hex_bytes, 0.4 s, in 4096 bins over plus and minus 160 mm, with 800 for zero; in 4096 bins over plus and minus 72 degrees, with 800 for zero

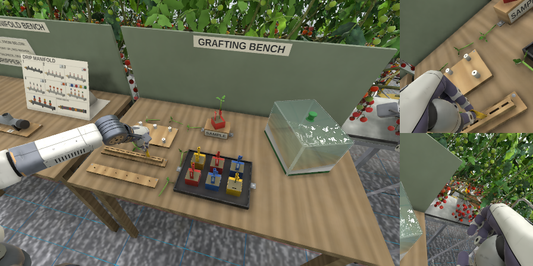R 491 321 306, 27 92 29, 63 -40 67, 16, tips 17 25 107, 17 69 108, 6 43 74, -10 40 66, -22 39 60. L -223 577 492, 0 100 0, -25 0 -97, 0, tips 15 -41 125, 16 -54 126, 7 -43 73, -10 -40 65, -21 -39 59. Base. Head 15 45. Camera 665, 0 71 71, 100 0 0

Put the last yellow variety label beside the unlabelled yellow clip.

800800800800800800D548008008008008008008008008008008008008008008008017FF6CF800800800FFF8008008008008008008007FF7E18018017E37FF7F27E4800800800800800
